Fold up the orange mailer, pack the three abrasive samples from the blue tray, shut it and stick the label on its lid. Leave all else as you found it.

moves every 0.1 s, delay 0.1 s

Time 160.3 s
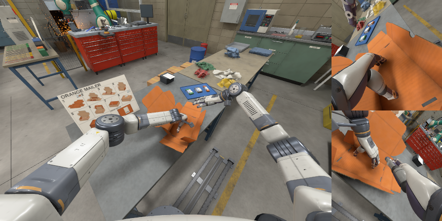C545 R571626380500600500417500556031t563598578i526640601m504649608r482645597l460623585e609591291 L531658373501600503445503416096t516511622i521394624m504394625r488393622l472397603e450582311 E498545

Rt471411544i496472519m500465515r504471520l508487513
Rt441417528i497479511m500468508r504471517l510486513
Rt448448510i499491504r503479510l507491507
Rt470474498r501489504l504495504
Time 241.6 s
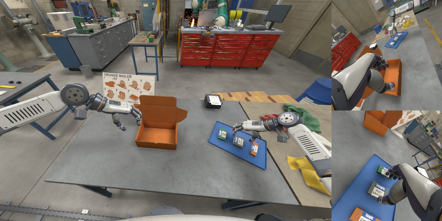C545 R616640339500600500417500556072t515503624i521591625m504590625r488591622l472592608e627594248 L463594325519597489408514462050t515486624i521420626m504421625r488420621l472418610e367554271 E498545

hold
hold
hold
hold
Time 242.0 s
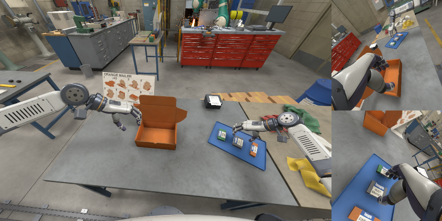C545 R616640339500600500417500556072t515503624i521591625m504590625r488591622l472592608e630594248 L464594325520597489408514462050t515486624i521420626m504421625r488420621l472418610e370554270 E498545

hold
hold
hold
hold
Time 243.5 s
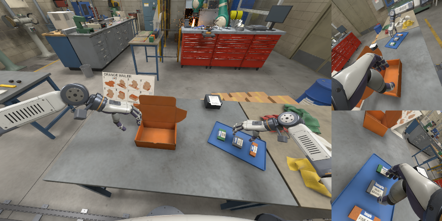C545 R616640339500600500417500556072t515503624i521591625m504590625r488591622l472592608e629594248 L464594325520597489408514462050t515486624i521420626m504421625r488420621l472418610e369554270 E498545

hold
hold
R501511500
R502521500500499500500
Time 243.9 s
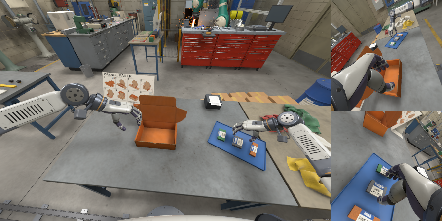C545 R617640340500600500417500556072t515503624i521591625m504590625r488591622l472592608e629594249 L464594325520597489408514462050t515486624i521420626m504421625r488420621l472418610e369554270 E498545

R503526501
R502523501
R501520500
R500517500
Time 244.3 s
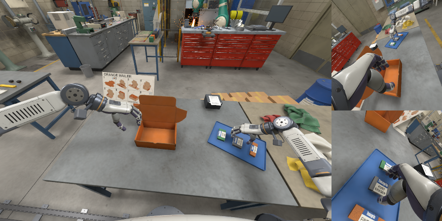C545 R617650340500600500417500555072t515503624i521591625m504590625r488591622l472592608e627597250 L464594325520597489408514462050t515486624i521420626m504421625r488420621l472418610e369554270 E498545

R500516500
R500515500
R500510500
R500504500
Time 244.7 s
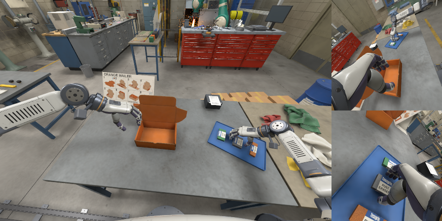C545 R617656340500600500417500555072t515503624i521591625m504590625r488591622l472592608e625600250 L464594325520597489408514462050t515486624i521420626m504421625r488420621l472418610e369554270 E498545

hold
hold
Rt500505500i500495500m500495500r500495500l501493501
hold
Rt500505500i500495500m500495500r500495500l500493501
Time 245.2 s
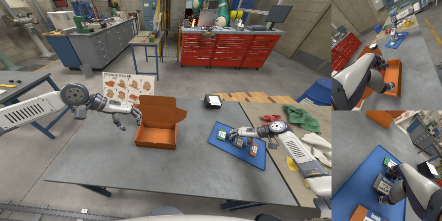C545 R617656340500600500417500555068t515506624i521588625m504588625r488589622l473588609e625600250 L464594325520597489408514462050t515486624i521420626m504421625r488420621l472418610e369554270 E498545

Rt500504500i500495500m500495500r500495500l500495500
Rt500504500i500495500m500495500r500495500l500495500
Rt500504500i500495500m500495500r500495500l500496500
Rt500504500i500495500m500495500r500495500l500496500
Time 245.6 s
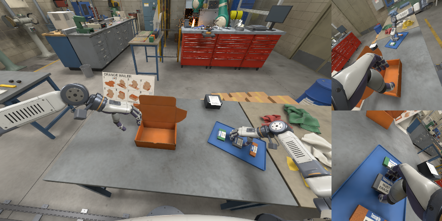C545 R617656340500600500417500555058t515510624i521583625m504583625r488583622l473581609e625600250 L464594325520597489408514462050t515486624i521420626m504421625r488420621l472418610e369554270 E498545

Rt500504500i500495500m500495500r500495500l500496500
Rt500504500i500495500m500495500r500495500l500496500
Rt500504500i500495500m501500500r500495500l500496500
Rt500501500i500499500m500499500r500494500
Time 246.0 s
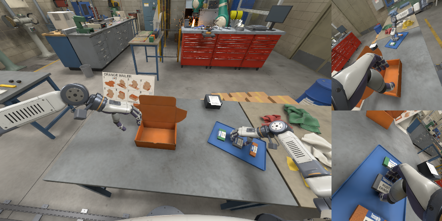C545 R617656340500600500417500555048t515514624i521577625m504577625r488577622l473576609e625600250 L464594325520597489408514462050t515486624i521420626m504421625r488420621l472418610e369554270 E498545

Rt500508499i500497499m500498499r500499500
Rt500515498i500494499m500496499r500499500
Rt501519497i500492499m500495499r500498499
Rm500496499
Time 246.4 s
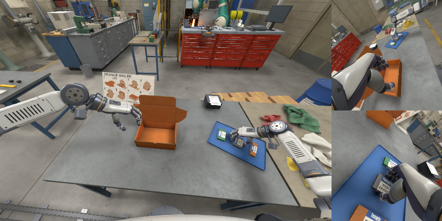C545 R618656340500600500417500555046t515515624i521576625m504576625r488576622l473574609e625600250 L464594325520597489408514462050t515486624i521420626m504421625r488420621l472418610e369554270 E498545

Rt500518497i500490499m500494499l500498500
hold
Rr500498500
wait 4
R500495500
R500488500
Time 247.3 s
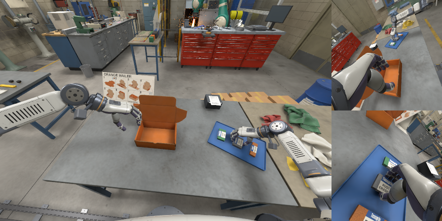C545 R617656340500600500417500555045t516516624i521576626m504576625r487576622l473572609e625600250 L464594325520597489408514462050t515486624i521420626m504421625r488420621l472418610e369554270 E498545

R500477500
R500468500
R500461500
R500459500
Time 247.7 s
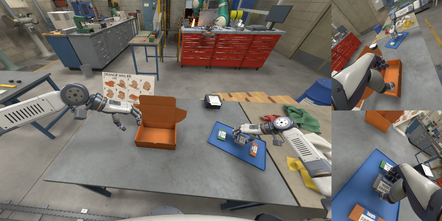C545 R618647340500600500417500555045t516516624i521576626m504576625r487576622l473572609e627597249 L464594325520597489408514462050t515486624i521420626m504421625r488420621l472418610e369554270 E498545

R500466500
R500481500
hold
hold
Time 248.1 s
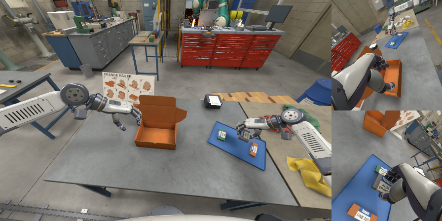C545 R618636340500600500417500555045t516516624i521576626m504576625r487576622l473572609e630592249 L464594325520597489408514462050t515486624i521420626m504421625r488420621l472418610e369554270 E498545

R478496498500498500500
R455490496500496500500
R441487494500495500500
R440486494500496500500
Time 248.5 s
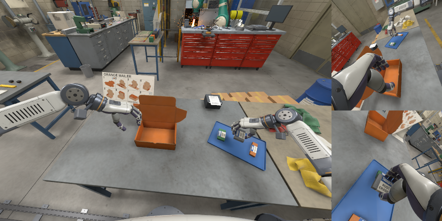C545 R607634339500600500415500552045t515516624i521576626m504576625r487576622l473572609e630593249 L464594325520597489408514462050t515486624i521420626m504421625r488420621l472418610e369554270 E498545

R441486494500496500500
R443487495500496500500
R442487495500496501500
R442487494500496501500
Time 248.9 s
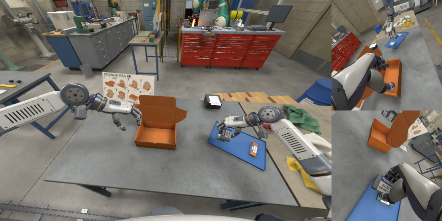C545 R586629337501600500412501548045t515516624i521576626m504576625r487576622l473572609e628596251 L464594325520597489408514462050t515486624i521420626m504421625r488420621l472418610e369554270 E498545

R442488495500495501500
R442490497500494500500
R440493499500494500500
R440495500500494500500
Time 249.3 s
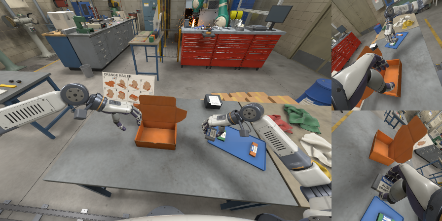C545 R561625335501600500409501541045t515516624i521576626m504576625r487576622l473572609e623600259 L464594325520597489408514462050t515486624i521420626m504421625r488420621l472418610e369554270 E498545

R440497500500493501500
R440497500500493501500
R440497500501493501500
R440497500501493500500
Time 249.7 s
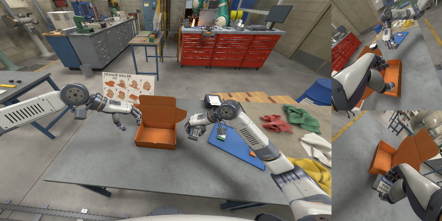C545 R537624335500600500406501533045t515516624i521576626m504576625r487576622l473572609e611606272 L464594325520597489408514462050t515486624i521420626m504421625r488420621l472418610e369554270 E498545

R440497501500493500500e457511530
R441498503500494500500e455509528
R442502508500494501500
R445507513500494501500
